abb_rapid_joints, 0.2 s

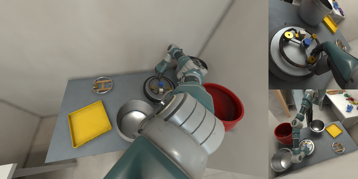R joints 14 65 -6 36 95 -101 -133, 307 -611 103, 0 0 -100, 8 100 0, 29, tips 15 25 124, 23 70 126, 7 69 125, -10 41 57, -22 41 51. Torso joints 773. Base. Head -48 56. Camera 100 -60 732, 37 -41 -83, -74 -67 0
MoveAbsJ [14.4,65.1,-6.5,35.6,95.2,-101.1,-133.2], vmax, fine, tool0;
g_MoveTo 29.3;
Set_thumb [15.0,25.4,123.8];
Set_index [23.2,70.2,125.6];
Set_middle [6.8,69.2,125.2];
Set_ring [-9.7,41.0,56.6];
Set_little [-21.6,40.7,51.2];
Set_torso [773.0];
Set_base [0.0,0.0,0.0];
Set_head [-48.0,55.9];

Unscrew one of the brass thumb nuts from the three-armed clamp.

MoveAbsJ [-6.5,67.7,6.1,46.8,108.6,-87.9,-114.5], vmax, fine, tool0;
g_MoveTo 35.0;
Set_thumb [15.0,22.4,124.8];
Set_index [23.2,72.2,125.6];
Set_middle [5.9,73.0,124.8];
Set_ring [-9.8,40.6,62.1];
Set_little [-21.8,39.3,55.7];
Set_base [0.0,0.1,0.0];
